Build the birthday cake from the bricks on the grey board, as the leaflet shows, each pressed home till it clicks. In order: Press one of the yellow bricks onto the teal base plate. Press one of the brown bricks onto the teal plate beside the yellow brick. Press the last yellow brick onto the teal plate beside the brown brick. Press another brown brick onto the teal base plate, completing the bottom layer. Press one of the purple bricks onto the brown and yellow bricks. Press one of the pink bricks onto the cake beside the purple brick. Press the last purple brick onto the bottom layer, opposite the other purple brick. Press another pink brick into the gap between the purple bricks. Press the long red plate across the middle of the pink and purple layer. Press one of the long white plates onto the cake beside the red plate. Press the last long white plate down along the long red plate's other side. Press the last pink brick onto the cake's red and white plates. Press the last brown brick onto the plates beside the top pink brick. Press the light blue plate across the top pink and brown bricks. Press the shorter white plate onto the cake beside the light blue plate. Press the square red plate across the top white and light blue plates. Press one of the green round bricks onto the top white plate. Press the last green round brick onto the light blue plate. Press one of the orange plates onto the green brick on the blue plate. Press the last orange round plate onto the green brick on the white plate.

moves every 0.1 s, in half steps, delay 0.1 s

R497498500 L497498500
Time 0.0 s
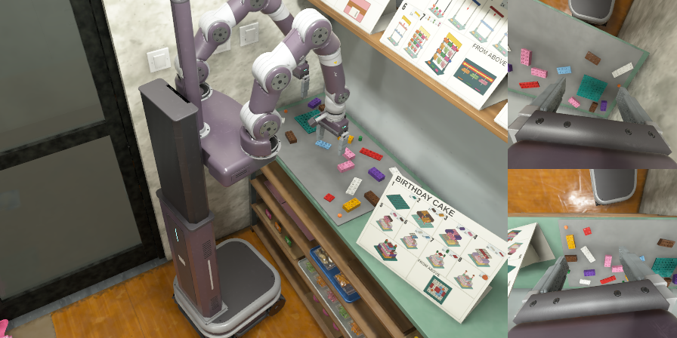C544 R563783568499600499438500578094e538662556 L539784654500600500438500579094e497674637

R497502500 L498502499
R498512499e502514501 L498514499e500516500
R498526499e498530499 L497528500e500530500
R498540499e500542500 L497538500e500540500
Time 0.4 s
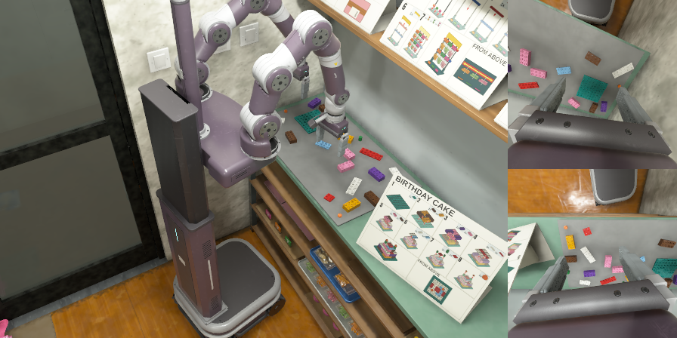C544 R563785568499600499438500578094e538663557 L540786654499600500438500579094e497675637

R497550500e508548503 L498548499e503546502
R497550500e509548504 L498550499e506548502
R498540499e502542501 L497542500e502542501
R497536498e498540499 L496538499e500540500
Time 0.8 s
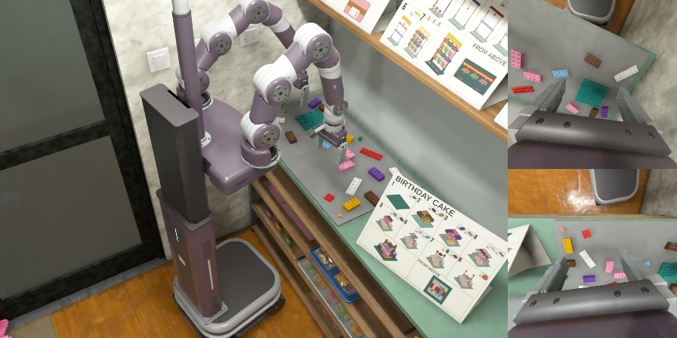C544 R563796568499600499438500579094e539673557 L540797654499600500438500579094e498685637

R496538499e500540500 L496536499e500540500
R497538500e502540501 L498536499e500540500
R498538499e500540500 L498538499e500542500
R498538499e498542499 L498540499e500542500
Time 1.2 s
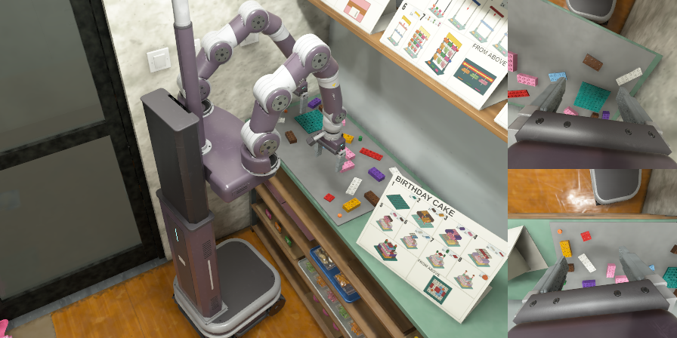C544 R563805568499600499438500579094e539681557 L539805654500600500438500579094e498693637

R497538500e500542500 L497540500e500542500
R497540500e502542501 L497540500e500542500
R498536499e498540499 L497536500e498540499
R498528499e491534496 L498526499e494534498
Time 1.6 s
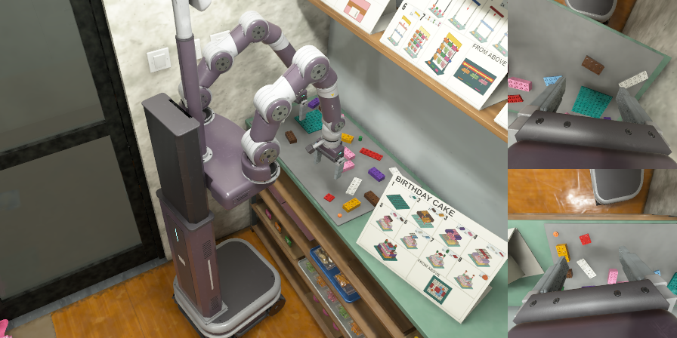C544 R563814568499600499438500578094e539692557 L539815654500600500438500579094e498704637

R497514500e492520497 L498514499e496522499
hold
hold
hold
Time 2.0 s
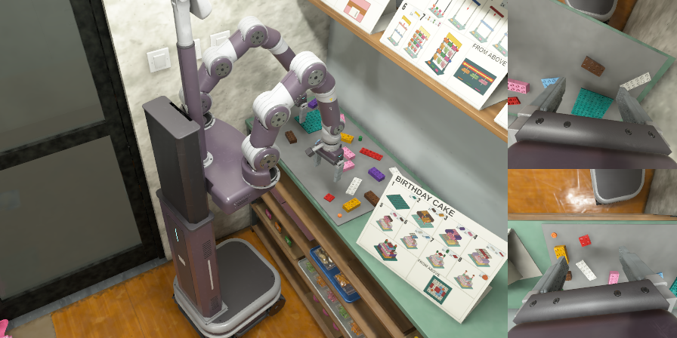C544 R563816568499600500438500579094e538695556 L539817654500600500438500579094e497707637

hold
R498500499
B500500498
B500501492
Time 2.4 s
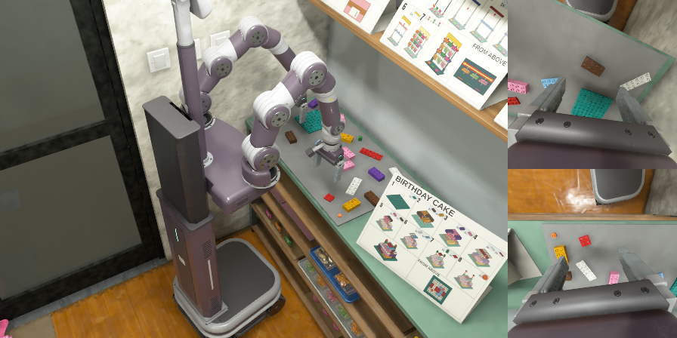C544 R563816568499600499438500579094e538695557 L540817654499600500438500579094e497707637

B499502485
B498502477
B498503469
B498504462
